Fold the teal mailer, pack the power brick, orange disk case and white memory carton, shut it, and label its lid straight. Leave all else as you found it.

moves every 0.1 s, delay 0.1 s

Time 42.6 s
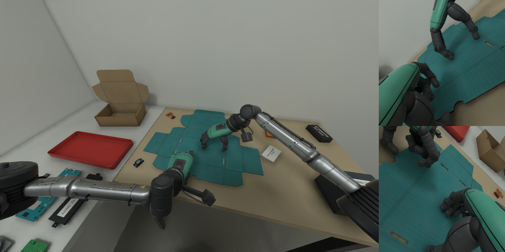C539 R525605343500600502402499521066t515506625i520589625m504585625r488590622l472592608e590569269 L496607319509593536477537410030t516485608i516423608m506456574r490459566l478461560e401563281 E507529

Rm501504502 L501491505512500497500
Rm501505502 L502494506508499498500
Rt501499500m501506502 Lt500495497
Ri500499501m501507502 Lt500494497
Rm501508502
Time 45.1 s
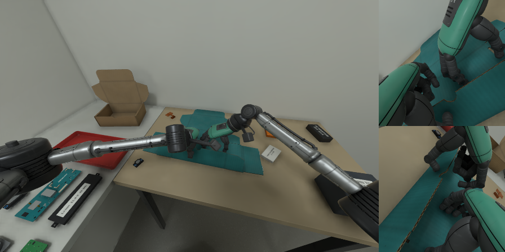C539 R525605343499600502402498521071t516503624i522589626m505590625r488590622l472592608e590569269 L502599341504599515474516405032t518487608i516423608m506456574r490459566l478461560e409555291 E507529

Rt499502500 L502511511t499500499
Rt499503500 L502512510t499498499
L501511508t498498499
Lt499497499
Lt499496499
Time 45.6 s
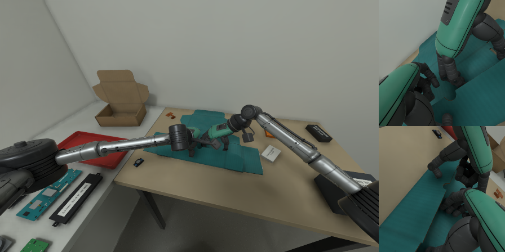C539 R525605343499600502402499521071t515504624i521589626m503590625r488590622l472592608e590569270 L503602344504599515474516405033t517487608i516423608m506456574r490459566l478461560e412557292 E507529

L498504504t499496498
Rm500508501 L497499499t499495498
Ri500500499 L496494494e493495498
Rt500503500 L495491488e492493498
Rm500508502 L494493485t499498499
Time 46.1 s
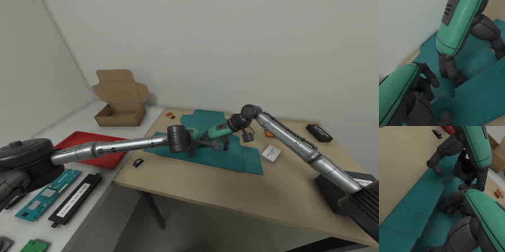C539 R525605342499600501402499521071t515504624i521589625m504590625r488590622l472592608e590569269 L502600341504599515475516405028t516482606i516423608m506456574r490459566l478461560e410556291 E507529

L494497484
Rm499507502 L495500486t500500499
Ri500500501 L497502489t500501500
Rt499503501 L498504493
L499504496t500502500
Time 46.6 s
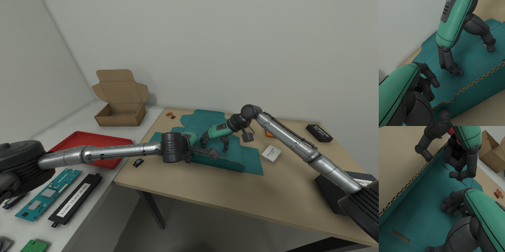C539 R525605343499600502402499521070t515504624i521589625m504590625r488590622l472592608e590569269 L499599333504599516474517405027t516481606i516423608m506456574r490459566l478461560e406555289 E507529

Rm499507502
L499501501
Rt498503500i501500500 Lt500501500
hold
L498501502
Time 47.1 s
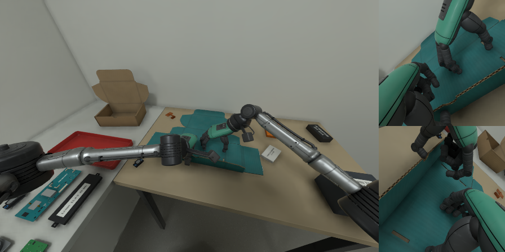C539 R525605343499600502402499521070t515504625i521589626m504590625r488590622l472592608e590569269 L499599332504599516474516405028t516483606i516423608m506456574r490459566l478461560e406555289 E507529

L486501505499500500500
Rm498507502 L473501508497500500500
Rt498503499 L465502510497500500500
L465502510497500501500e475487483
L465501511497500501500
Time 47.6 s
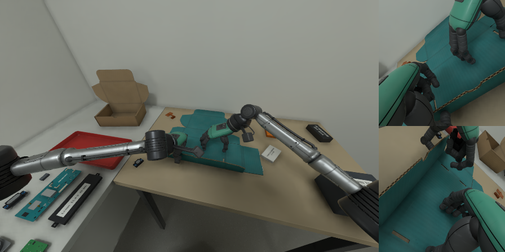C539 R525605343499600502402499521069t514505624i521589626m504589625r488590622l472592608e590569269 L488600334503599513474514404028t516483606i516423608m506456574r490459566l478461560e398553284 E507529

L465501511497500501500
Rt500501500 L465502510497500501500
L467501511496500501500
Rt500500501i499500500 L476500514496500501500
Rt501500501 L487498518496500501500
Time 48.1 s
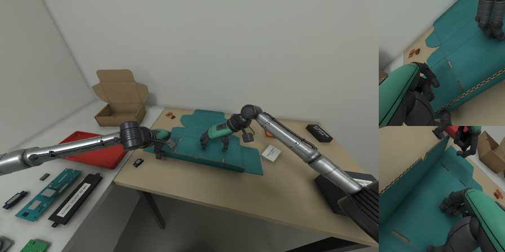C539 R525605343499600502402498521068t514506624i521589626m504589625r488590622l472592608e590569269 L470600339501600507474508404028t516483607i516423608m506456574r490459566l478461560e387548274 E507529

Rt501499501 L498497521
L506498522
Rm499508502 L512499521
Rt501498500 L515499519
Rt502498500 L519499516t501500500e518500518
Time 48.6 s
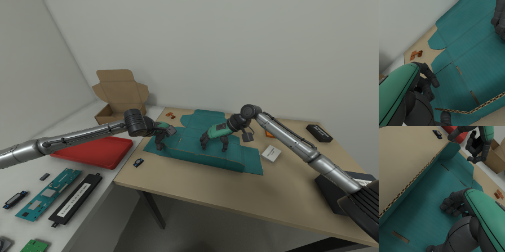C539 R524605343499600502402499521068t514506625i521589625m504589625r488590622l472592608e590569269 L471598349501600505474505404029t516483607i516423608m506456574r490459566l478461560e390548278 E507529

L522500513
L524501507
Rt502497500 L524501501
Rt502497499m499509501 L523501496
L521502492
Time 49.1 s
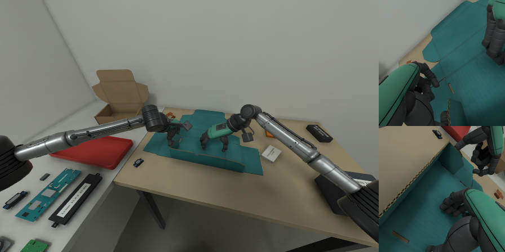C539 R524605343499600502402499521068t514505625i521589625m504589625r488590622l472592608e590569269 L483598352501600505474505404029t515483607i516423608m506456574r490459566l478461560e399549286 E507529

L518502488
Rt501498500i501500500 L513502485
Rm498509502 L509502484
L506503484
Ri500499500 L503503485t501500500
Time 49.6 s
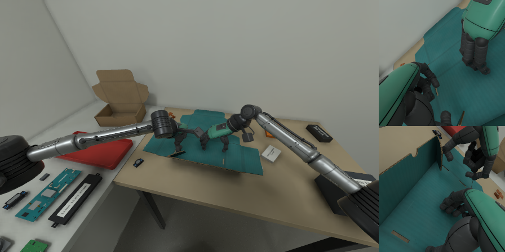C539 R524605343499600502402499521070t515505624i521590625m504589625r488590622l472592608e590569269 L490598344501600505474505404029t516483607i516423608m506456574r490459566l478461560e403551288 E507529

Ri500499500 L501502487e497498499
L500502492
L500501500
Rt501497500 L499500512
Rm498510502 L498500521
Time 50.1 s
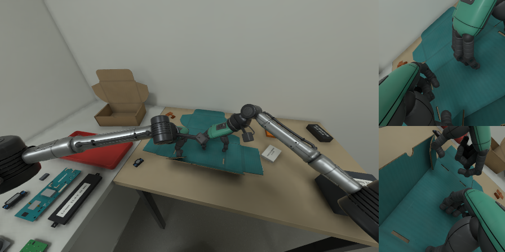C539 R524605342499600502402499521069t515504624i521589625m504589625r488590622l472592608e590569269 L491598340501600505474505404028t517483607i516423608m506456574r490459566l478461560e402550288 E507529

L492500526
L486498528
L485495528t499500500
L489489524
L495478509
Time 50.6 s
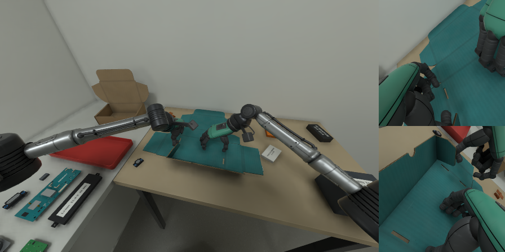C539 R524605342499600502402498521069t515504624i521589625m504589625r488590622l472592608e590569269 L485596353501600504474504404028t516483607i516423608m506456574r490459566l478461560e402549288 E507529

L501470492e496485500
Rt501497501 L506478473502500500500
Rm498511502 L508493460503499499500
L509502454502500499500
Rm498511501 L509504455502500500500
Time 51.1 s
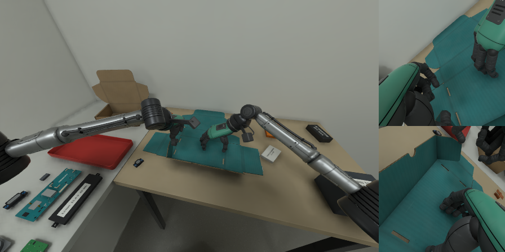C539 R524605343499600502402499521069t515505625i521589625m504589626r488590622l472592608e590569269 L487587341502600508475508404028t516483607i516423608m506456574r490459566l478461560e399546287 E507529

Rt501496499 L508512460502500500500
L507521467
L504530480500500500500e499511497
Rm499511501 L501534493e500510497
L501524506
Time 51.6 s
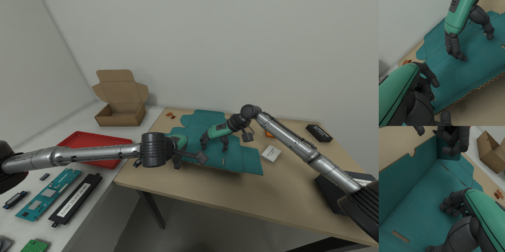C539 R524605343499600502402499521069t515505625i521589625m504589625r488590622l472592608e590569269 L490596324502599511474511404028t516483607i516423608m506456574r490459566l478461560e398550284 E507529

L503510513
Rt501496499 L504499516
L504494515
L503493514
Rt501496500 L503495513
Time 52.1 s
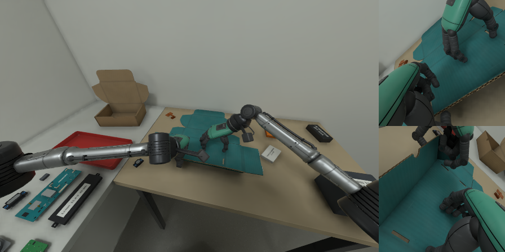C539 R524605343499600502402498521070t515505624i521589625m504589625r488590622l472592608e590569269 L492599330502599511474511404028t516483607i516423608m506456574r490459566l478461560e400552285 E507529

L503496512
Ri499500500 L502498510
Rt501495500
L500501501
L499500496
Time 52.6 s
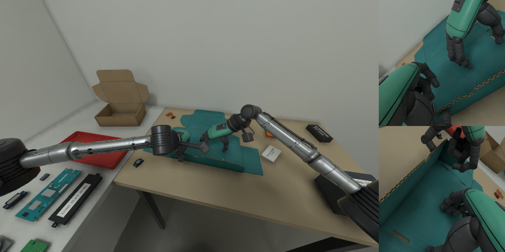C539 R524605343499600502402499521069t515505624i521589625m504589625r488590622l472592608e590569269 L493597334502599511474511404029t516483607i516423608m506456574r490459566l478461560e401551287 E507529

L498497494
L498489496
L499480501500501500500
Ri500501500m498511502 L497473510500505500500e494484500
L493471519499509500500
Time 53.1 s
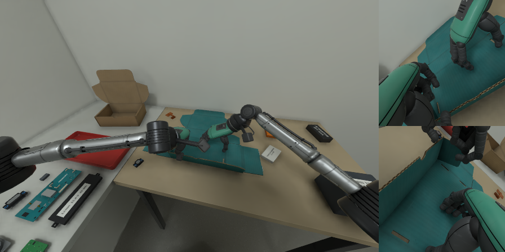C539 R524605343499600502402499521069t515505624i521589625m504589625r488590622l472592608e590569269 L492591332502599511473512404028t516483607i516423608m506456574r490459566l478461560e400550286 E507529

Ri501501500 L488481523499514500500
Ri501500500 L485493522500518499500
L482500521500519499500
L482501521500519500500
Rt501495500 L483500522500519500500
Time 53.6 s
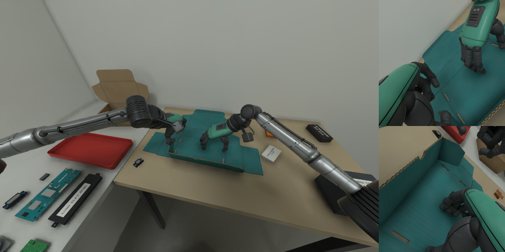C539 R524605343499600502402499521070t515504624i521590625m504589625r488590622l472592608e590569269 L485584342505599510447511416028t516483607i516423608m506456574r490459566l478461560e393544282 E507529

L484501523500519499500
Rm498512501 L485502523500519499500
L487504523500519500500
Rt501494500 L490506523500519500500
L493508523500519500500
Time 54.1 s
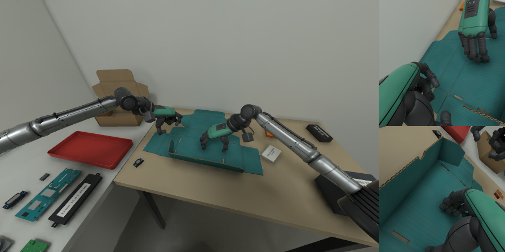C539 R524605343499600502402499521070t515505625i521590625m504589625r488590622l472592608e590569269 L478584353509599507421511439028t516483607i516423608m506456574r490459566l478461560e391543280 E507529

L495510523500520500500
L497511524500520500500
L499513525501519500500
L500513525501519500500
Rm499512501 L500514525500519500500
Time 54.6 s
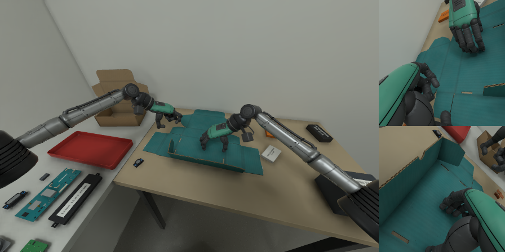C539 R524605343499600502402499521070t515505625i521590625m504589625r488590622l472592608e590569269 L476589365511599504405512470028t516483607i516423608m506456574r490459566l478461560e401547288 E507529

Rt501494499 L500513525500518500500
L500513522501515500500
L500513518501512501500
Rt501494499 L500513517501511501500
L500515516500509501500
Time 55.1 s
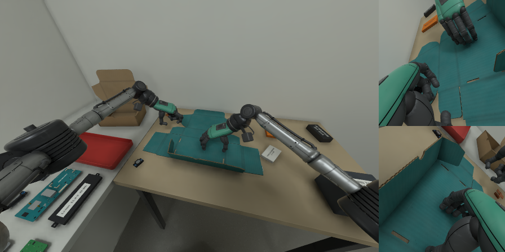C539 R524605343499600502402499521070t515505625i521590625m504590625r488590622l472592608e590569269 L476596375513599501401513499028t516483607i516423608m506456574r490459566l478461560e422549298 E507529

Ri499499500 L500516511e559486510
Rt501494499 L500512505500501501500e535492504
L498506502e511498501
Rm498511502 L498503502
Rt500498500
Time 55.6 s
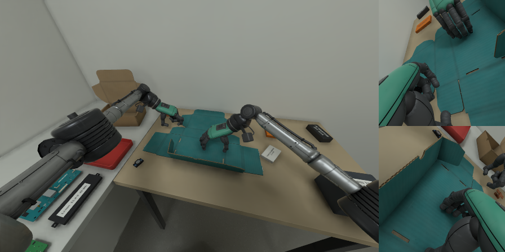C539 R525605343499600502402499521075t516500624i521590625m504591625r488590622l472592608e590569269 L476601378512599500401512505028t516483607i516423608m506456574r490459566l478461560e444545302 E507529

Rt499504501
Rt499505501
Rt499505501m498509502
Rt499505501 L499502502
Rt499505500 L498502502
Rt499506500m499508502
